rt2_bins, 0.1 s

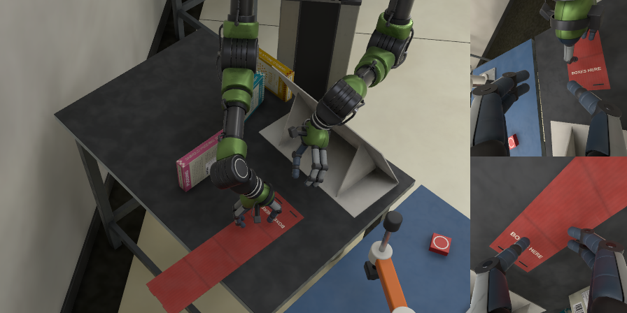R 597 -126 55, 0 0 -100, 19 -98 0, 59, tips 0 -39 145, 12 38 147, -12 38 147. L 542 -10 196, 66 -15 -73, -68 -52 -51, 60, tips 0 39 146, 12 -38 146, -12 -38 146. Base. Camera 1475 -71 1439, -62 -8 -78, -13 99 0

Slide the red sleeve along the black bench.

0 128 128 117 128 128 128 134 128 128 128 128 128 128 128 128 128 128 128 128 128 128 128 134 128 128 128 128 128 128 128 128 128 128 128 128
